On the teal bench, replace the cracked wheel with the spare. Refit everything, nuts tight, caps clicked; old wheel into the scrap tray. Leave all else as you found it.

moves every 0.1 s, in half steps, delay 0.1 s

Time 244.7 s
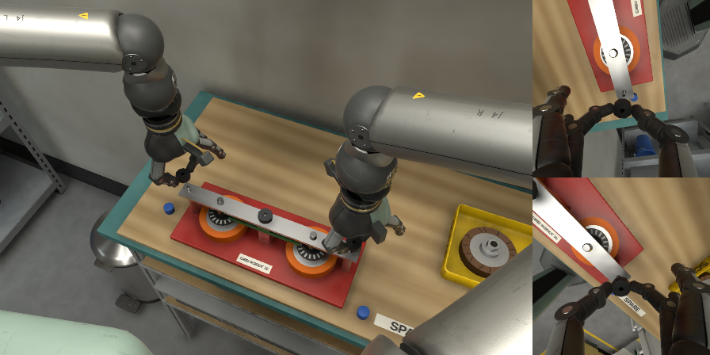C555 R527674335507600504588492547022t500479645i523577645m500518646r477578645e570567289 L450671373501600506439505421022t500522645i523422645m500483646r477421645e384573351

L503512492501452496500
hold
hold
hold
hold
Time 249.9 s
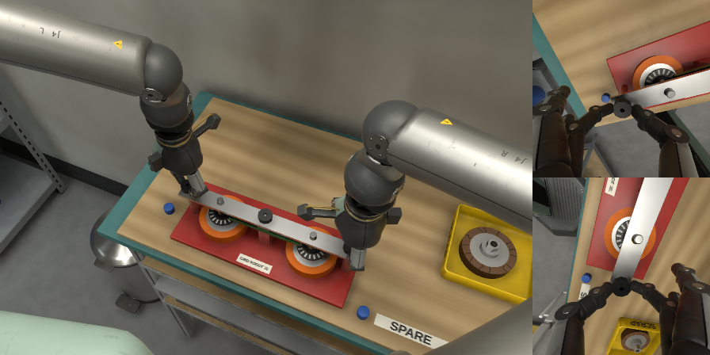C555 R526678336501600507513493599022t500480644i523577645m500519647r477578645e574584281 L451678372495600506558507419022t500523644i523422645m500483647r477422645e398561348

R498498498500528498500 L496498498500528500500
hold
R498498498500500500500
Rt500506498m500490497 Lt500493498m500509497
R498498498500498500500t500502499m500496499 L496500498500496500500t500497499m500504499
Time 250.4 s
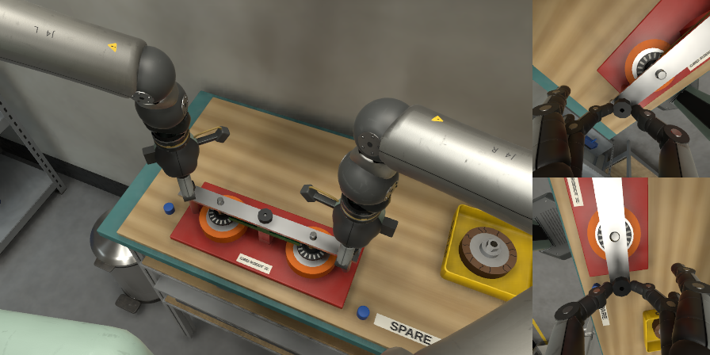C555 R526678336503600507544492589022t500480644i523577645m500519647r477578645e574584283 L451678372498600507529507405022t500522644i523422645m500483647r477422645e398558347

R498498498500494500500t500499500m500501500 L496500498500494500500t500501500m500499500
R498498498500490500500 L496498498500492500500
R498498498500484500500t500499500m500501500 L496498498500484500500t500501500
R498498498500450500500t500499500m500501500 L498498498502448500500t500501500m500499500
R498496498500408500500t500497500m500502500e505492491 L501498496502410500500t500503500m500498500
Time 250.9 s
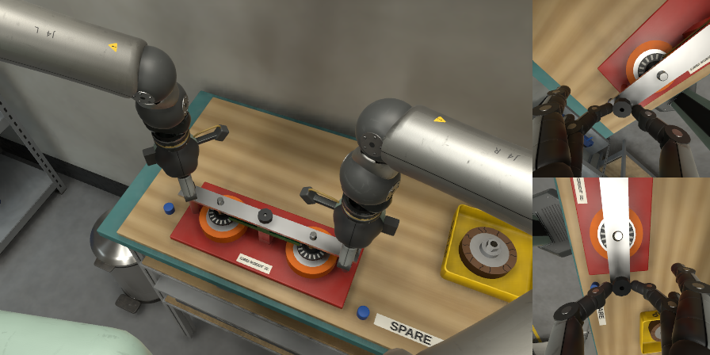C555 R526678335503600507537493593025t500479644i523577645m500521647r477578645e574584282 L451678372497600507536507407025t500524644i523422645m500481647r477422645e398559347

R498496498500388500500t500496500m500504500 L501498496500390500500t500505500i500493497m500494500r500493496
R498498498500384498500t500497500 L500498498500386500500i500486492m500494499r500486492
R500498498502384498500t500498500i500505498r500504498e500494498 L498498500502388500500t500502500i500486492r500483490
R498498500500380500500t500498500i500515492r500513493 L498500500502386500500i500487491m500498500r500487491
R498498500500382500500i500517491r500517490 L498500498500386500500t500499500i500488491r500489492
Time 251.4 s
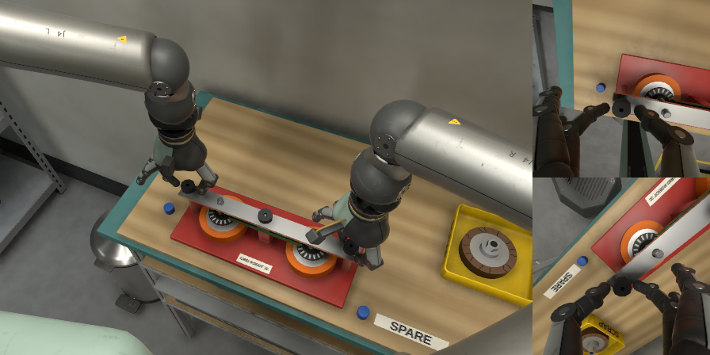C555 R526678335496600506443493582032t500475644i523578645m500525647r477579645e575583279 L451678372493600502597508478035t500528645i523411639m500475646r477410639e396568349

R498498498500382500500i500515490r500516490e494490515 L496500498500386502500i500491493r500492493
R498498500500384500500i500511491r500512491 L496498499500386502500i500494495r500494495e494526503
R498498500502382498500i500504496r500508494 L498498500500386500500e492514501
R496498499502384498500i500507494r500505496 L498498500502388500500e487512504
R496498499500384498500 L496498498500388502500i500498498e487510504
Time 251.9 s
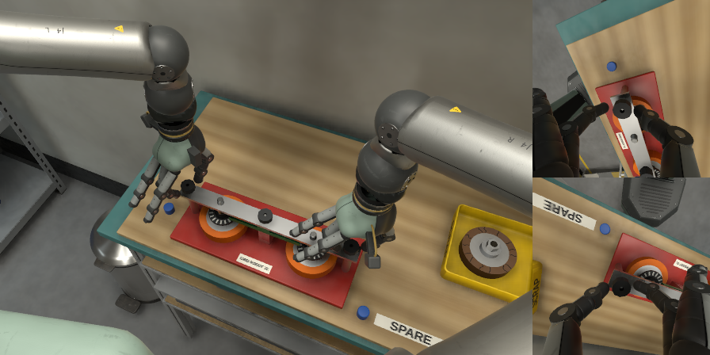C555 R526678336493600499401493485034t500474644i523596635m500525647r477600632e574580282 L451678372495600494565508575035t500527645i523399630m500474647r477399630e393575350

R498498498500384498500r500501499 L496498498500386500500e480510501
R496496499500384500500 L496496498500386500500e475508503
R496498498500384500500i500504497 L497500496500388502500
R496498498500382498500 L498500498500386502500r500499500
R496498498500382498500i500502498r500502498e485488524 L496498498500386500500e473530503
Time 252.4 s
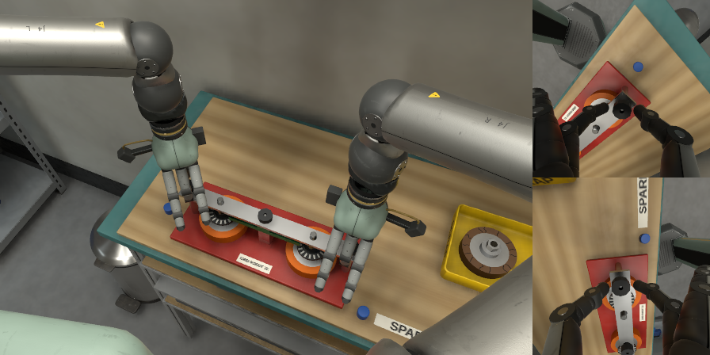C555 R526678336497600493468492405034t500474644i523601631m500525647r477601631e571577289 L451678372502600493466508594035t500527645i523399631m500474647r477398629e387579351

R496498499500382498500 L496498498500384500500
R496498498500384500500e488484517 L497498496500386500500
R497498496500384500500 L497498496500386500500
R498496498502386500500 L499498496500388502500e494522497
R498498498502386500500 L498498498500390502500e502502498
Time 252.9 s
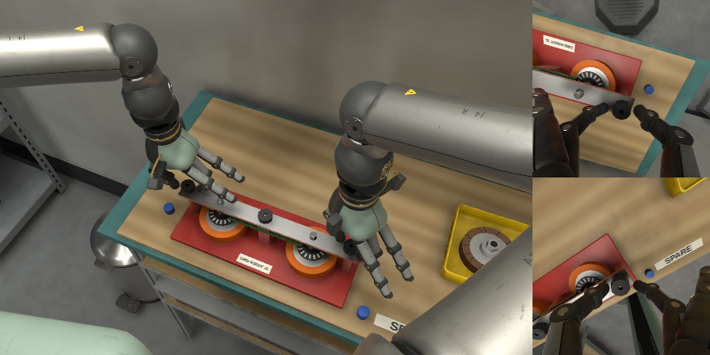C555 R526678336505600494570492429034t500474644i523603629m500525647r477601631e568573293 L451678372508600499401508514035t500527645i523399631m500474647r477397629e379587351

R498500498500388498500 L498500498500390502500e508492501
R499500496500388498500t500499501 L498500498502390500500e508492501
R496496498500388500500 L499498496502390500500e516486502
R496496498500390500500 L499498496500392500500e518490500
R499498496500418500500 L498498498500420500500
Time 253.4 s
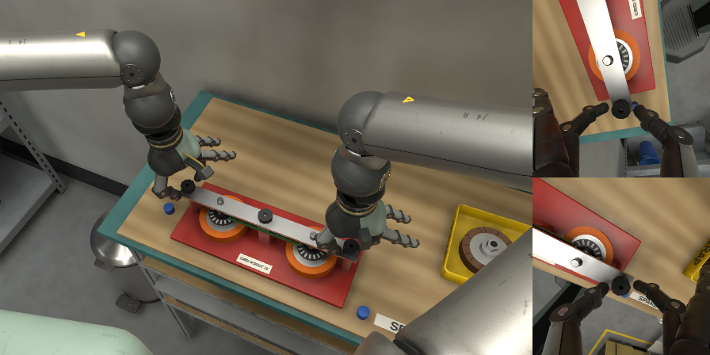C555 R526678336507600502596493527035t500473645i523603629m500525647r477601631e568569292 L451678372505600506438508422035t500527645i523399631m500474647r477397629e380585351

R498498498502464500500 L498498500500464500500
hold
R498498498500500500500
hold
Rt500501500m500499500r500502498 Li500498498
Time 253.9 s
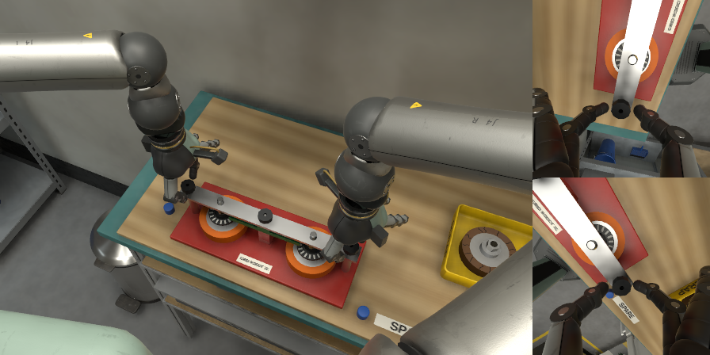C555 R526678335506600504580493560035t500472645i523603629m500525647r477601631e569568290 L451678372502600507470508405035t500527645i523399631m500474647r477397629e382586351

Rt500505500m500496500 Lt500497500m500504500
Rt500506500m500494500 Lt500493500m500505500
Rt500506500m500494500 Lt500490500m500505500
Rt500506500m500494500 Lt500496500m500505500
Rt500502499m500498499 Lt500496500m500505500
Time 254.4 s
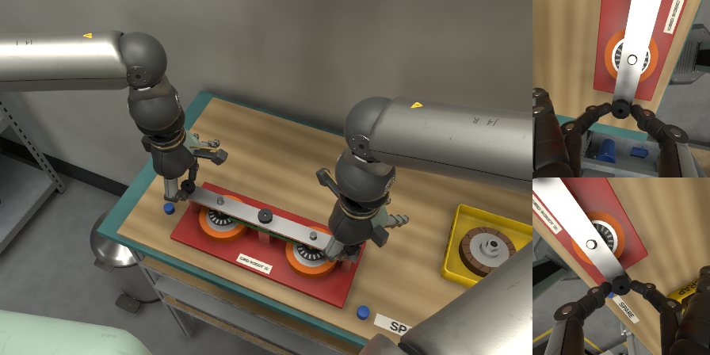C555 R526678335505600504580493560025t500478645i523603629m500520647r477600631e569568290 L451678372502600507470508405024t500521645i523400631m500479647r477397629e382586351

Rt500504498i500498502m500493497r500501499 Lt500499500m500502500
Rt500507497i500494505m500488495r500498501 Lt500496499i500499499m500506498r500502501
Rt500508497m500486495r500495504 Lt500493498i500502502m500511496r500505504
Ri500494505m500487496r500494505 Lt500491497i500505504m500513495r500506505
Rt500508497i500494505r500495503 Li500507505r500506505
R496496499500528500500i500494505r500497502 L496498498500530500500t500491497i500507505m500513496r500506505e506476503
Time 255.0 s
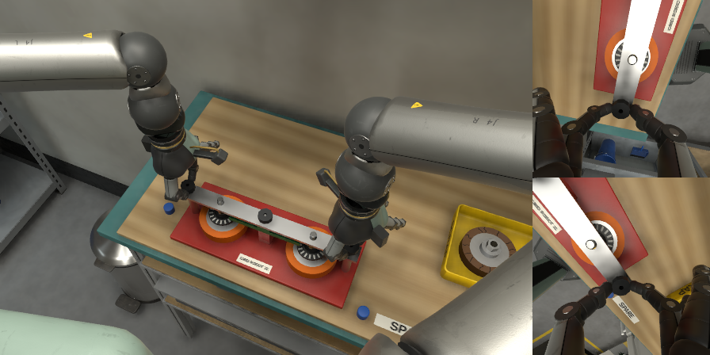C555 R526679335506600504580493560022t500479645i523597634m500519646r477593637e569568290 L451678372502600507469508405022t500520645i523402633m500481647r477401632e382586351

R496496499500572500500i500493505r500498502 L496498498500576500500i500507505r500507505e500462502
R496496499500602500500r500494503 L496498498500606498500i500507504r500507504
R496498499500608500500r500496502 L496498498500614498500i500507504m500513495r500507504e498470502
R498498500500608500500i500497502r500499500 L496498499500614498500i500505503r500507504
R498496500500606500500 L498498498500610500500i500506503r500507504
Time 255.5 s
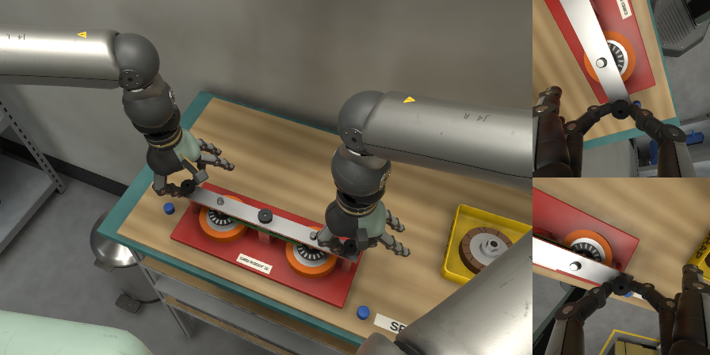C555 R526678335507600500600493498021t500479644i523589640m500518646r477584643e568571292 L451678372507600504416508447021t500519645i523414641m500481647r477412640e381578351

R498496498500606500500e495510507 L498498498500610500500r500507504
R498498498500608500500 L498498498498612498500r500506503
R500498498500610500500 L498498498498614498500i500503501r500505502
R500496498500610500500e502510496 L498498498500614498500
R500496498500610500500 L499498496500616498500
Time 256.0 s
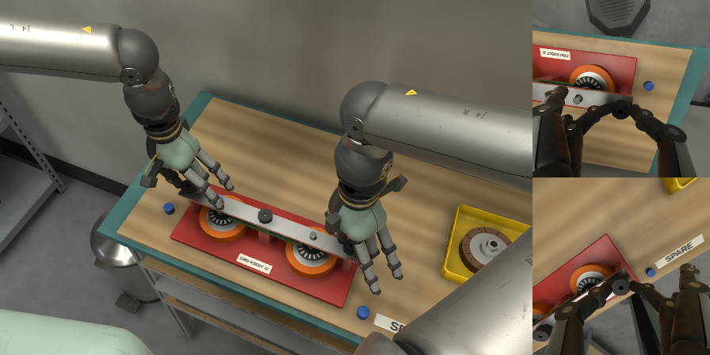C555 R526679336504600494550493414021t500479645i523587641m500518646r477583644e569574292 L451678372507600496412508548021t500519645i523420644m500481646r477421645e385572351

R500498498500610500500 L499498496500616500500
R501498496500610500500 L499498496500614500500e552468488
R501496496500612500500 L499498496500616498500
R501496496500612500500e510510483 L497498496500616498500e531496494
R501496496500610500500 L497498496500614500500e516520500
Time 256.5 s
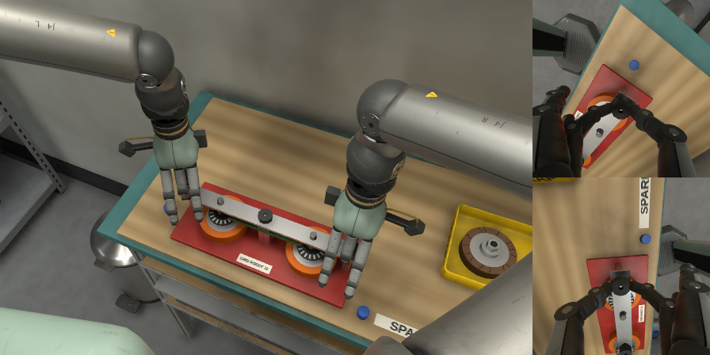C555 R526679336496600493451493413021t500479645i523587641m500518646r477583644e571578288 L451678372500600492502508600021t500520645i523422645m500481646r477423645e396563349

R499498496500610500500 L497498496500614500500e518514498
R499498494500610500500 L497498494500614500500e519504496
R499496494500610500500 L497498494500616500500e512504498
R499498494500610500500 L497498496500614500500e506502499
R499498494500610500500 L495498495500614500500e506500499
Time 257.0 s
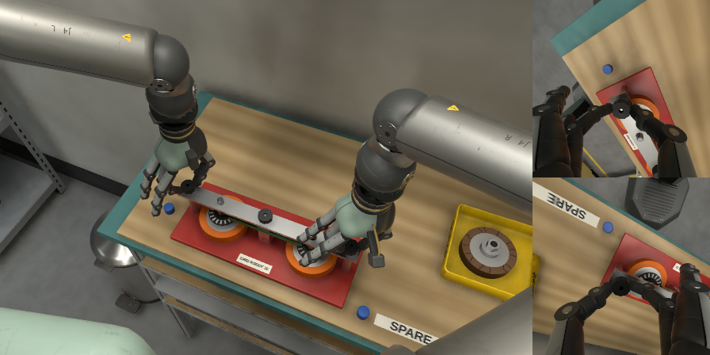C555 R526679336493600500400493499021t500479644i523587641m500518647r477583644e574580282 L452678372493600497589508545021t500520645i523421645m500481646r477423645e399564348

R497496494500610500500 L495498495500616500500e500500500
R497498496500608500500 L495498495500614500500e494500501
R497498496500612500500 L495498495500616500500e496492499
R497496496500610500500 L495498495500614500500
R497498496500610500500 L492498497500616500500
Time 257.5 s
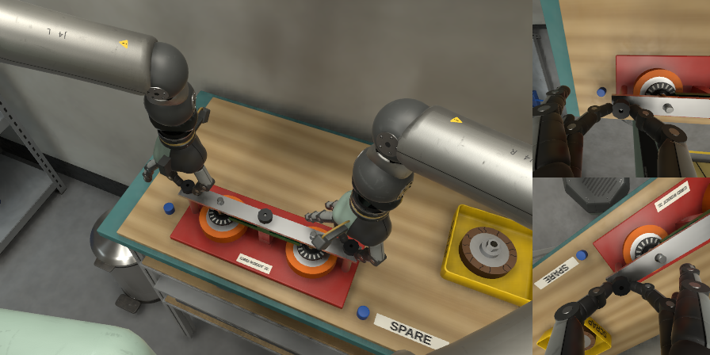C555 R526679336496600506448493585021t500480644i523587641m500519647r477583644e575583280 L452678372494600505582508443021t500520645i523421645m500481646r477423645e398563348

R497498496500610500500e494506513 L492498497500590500500
R497496496500612500500 L494498497500544500500
R496496498500586500500
R496498498500542500500
hold
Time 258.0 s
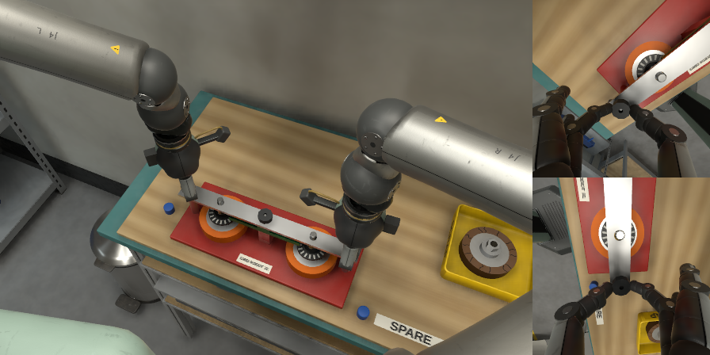C555 R526679336503600506540493591021t500480644i523587641m500519647r477583644e574585283 L452678372497600507532508406021t500520645i523421645m500481646r477423645e399558347

hold
R497496496500496500500t500505499m500490497r500505497 L494498497500496500500t500493498i500501500m500509497
R497496496500494500500t500502500m500497499r500502499 L494498497500492500500t500498499i500501500m500503499
R496496498500490500500t500499500m500501500r500499500 L494498497500490500500t500501500i500499500m500499500
R496498498500482500500r500499501 L494498499502480500500i500499500
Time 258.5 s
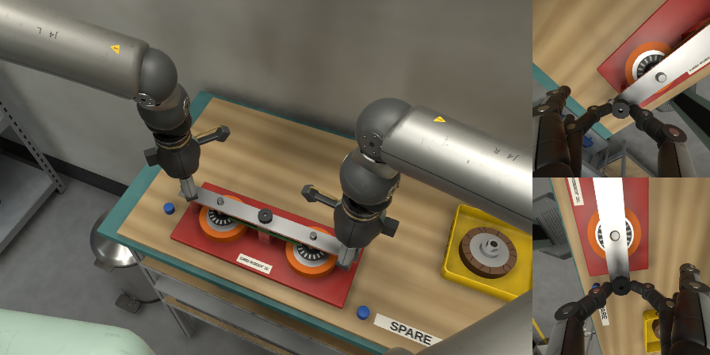C555 R526679336503600506543493590022t500479645i523587641m500519647r477585643e574585283 L452678372497600507534507406022t500520645i523422645m500480646r477423645e399558347

R498498498500444500500t500499500e502492496 L494498499502444500500t500501500
R498498498500404500500t500499500m500500499r500498502 L496498499500408500500t500501500m500499500
R498496500502388500500t500496500i500503498m500503500r500503498 L498498500500390500500t500503500m500497500
R498498498502382498500t500494500i500507495m500505499r500509494 L500498500502384500500t500506500i500492496m500495500r500492496
R500498498500382498500t500495500i500508494r500510493e500488502 L500498500502386500500t500506500i500486492m500496500r500486492
